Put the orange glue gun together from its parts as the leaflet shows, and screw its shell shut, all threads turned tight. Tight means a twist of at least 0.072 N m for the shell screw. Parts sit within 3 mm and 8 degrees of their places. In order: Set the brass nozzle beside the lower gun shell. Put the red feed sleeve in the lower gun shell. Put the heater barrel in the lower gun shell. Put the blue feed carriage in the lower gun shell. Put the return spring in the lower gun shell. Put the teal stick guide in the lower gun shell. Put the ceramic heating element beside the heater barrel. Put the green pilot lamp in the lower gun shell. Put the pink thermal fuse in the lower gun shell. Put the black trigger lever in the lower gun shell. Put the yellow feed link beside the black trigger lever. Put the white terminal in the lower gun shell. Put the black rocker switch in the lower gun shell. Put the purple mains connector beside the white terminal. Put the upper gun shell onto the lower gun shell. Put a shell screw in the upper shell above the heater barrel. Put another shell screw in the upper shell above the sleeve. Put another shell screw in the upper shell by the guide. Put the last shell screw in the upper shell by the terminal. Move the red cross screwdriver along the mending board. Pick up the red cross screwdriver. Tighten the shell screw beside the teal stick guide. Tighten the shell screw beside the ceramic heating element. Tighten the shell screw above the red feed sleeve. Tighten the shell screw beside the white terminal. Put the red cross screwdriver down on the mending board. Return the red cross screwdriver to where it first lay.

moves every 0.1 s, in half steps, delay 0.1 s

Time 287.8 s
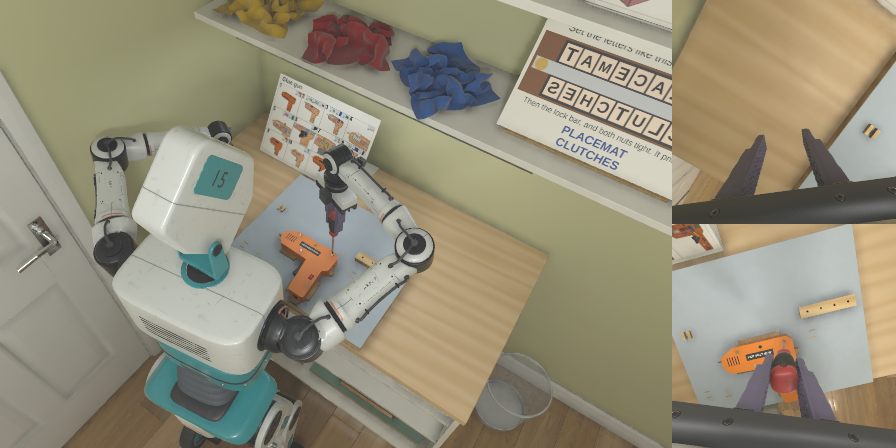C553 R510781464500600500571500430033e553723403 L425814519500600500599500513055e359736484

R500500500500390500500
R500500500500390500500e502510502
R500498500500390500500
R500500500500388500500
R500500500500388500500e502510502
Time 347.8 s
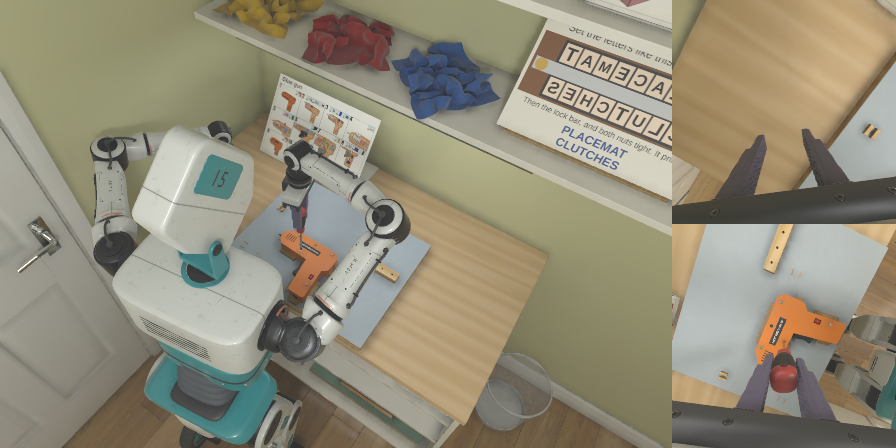C553 R486781467500600500482500402033e537709412 L425814519500600500599500513055e359736484

R500500502500392500500
R500500502500390500500
R500498500500390500500e505518507
R500500500500390500500
R500500500500390500500
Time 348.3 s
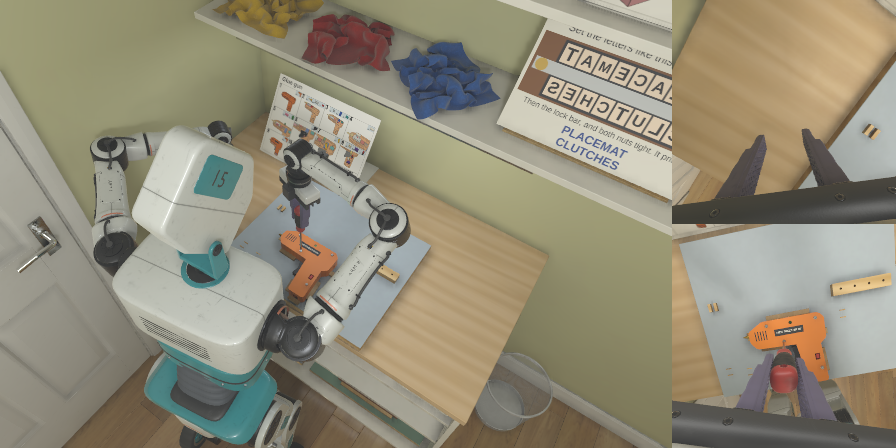C553 R486781467500600500575500434033e539716414 L425814519500600500599500513055e359736484

R500500500500390500500e503516504
R500500500500390500500
R500500500500390500500
R500500500500390500500
R500500500500390500500e501514504
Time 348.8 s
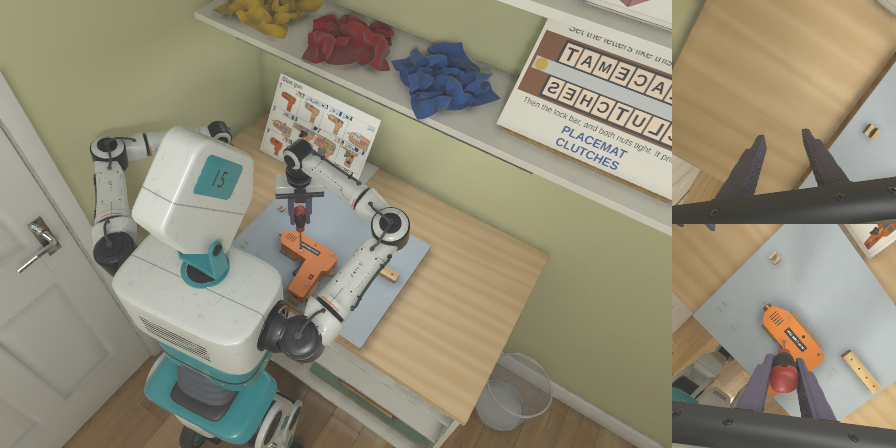C553 R486781467500600500595500531033e540722416 L425814519500600500599500513055e359736484

R500500500500388500500
R500498500502388500500
R500500500500390500500e502512502
R500500500500390500500
R498500500500390500500
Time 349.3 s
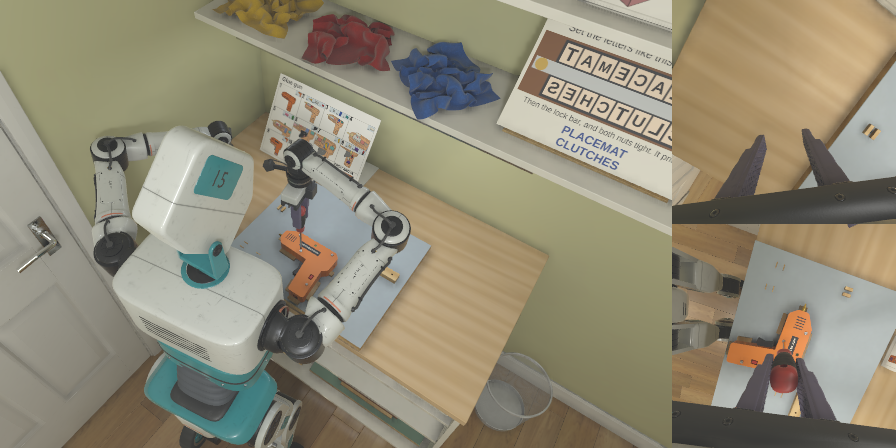C553 R486781467500600500521500598033e540725417 L425814519500600500599500513055e359736484

R500500500502390500500e502510502
R500500500502390500500
R500500500500390500500
R500500500500388500500
R500500500500396500500e500508502
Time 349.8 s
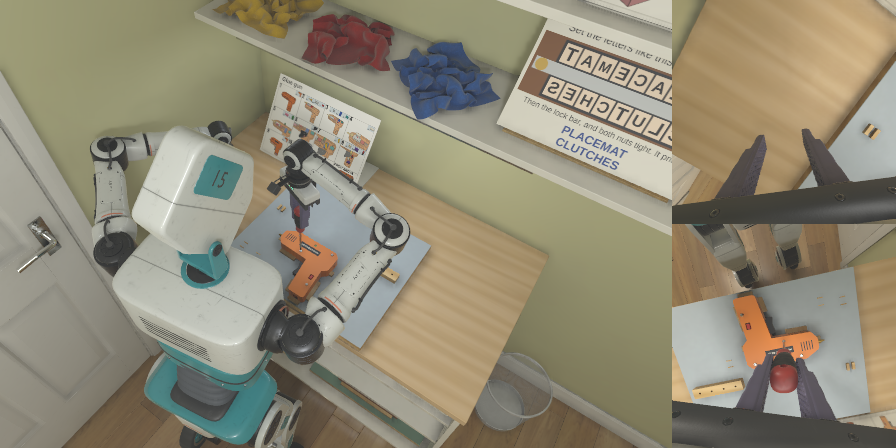C553 R486781467500600500427500568033e541729418 L425814519500600500599500513055e359736484

R500508500500428500500
R500512500500468500500
R500510500500528500500
R500504500500580500500
R500502500500602500500e503486494
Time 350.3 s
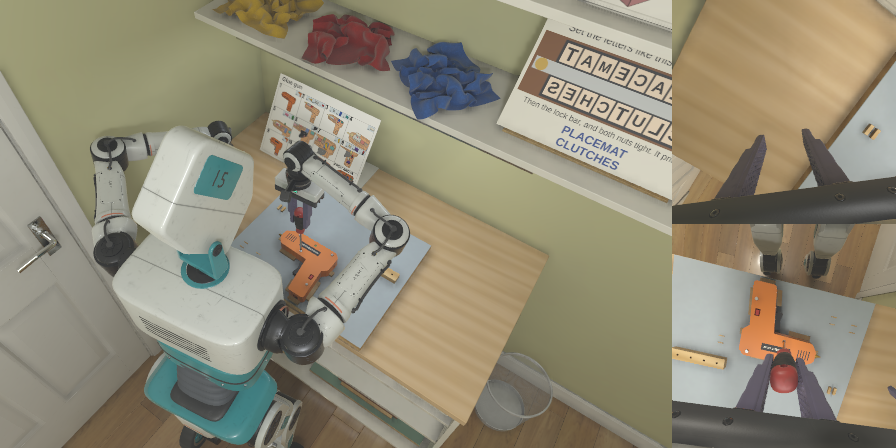C553 R486783467500600500423500564033e541730418 L425814519500600500599500513055e359736484

R500502500500606500500
R500502500500606500500
R500502500500606500500
R500502500500606500500e500486496
R500502500500606500500
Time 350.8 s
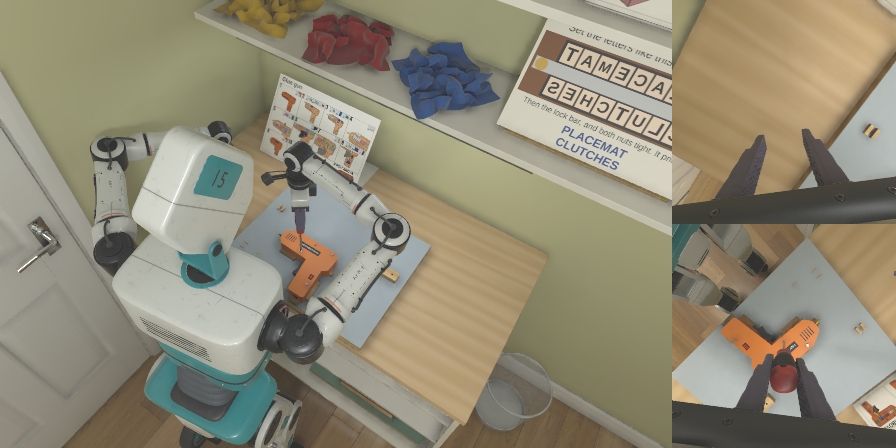C553 R486783467500600500512500599033e541727417 L425814519500600500599500513055e359736484

R500502500500606500500
R500502500500606500500e499484496
R500502502500606500500
R500502502500606500500
R500502500500606500500
